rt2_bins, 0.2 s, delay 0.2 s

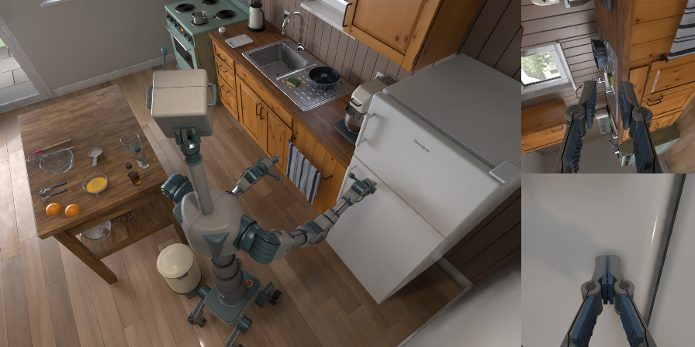R 758 -425 1040, 80 -15 -57, 56 -11 82, 0. L 559 68 1105, 97 -3 -26, -25 20 -95, 24. Base. Camera -381 -519 2358, 50 37 -78, 59 -81 -1

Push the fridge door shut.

0 107 136 129 128 128 129 115 129 127 128 128 128 128 81 128 128 128
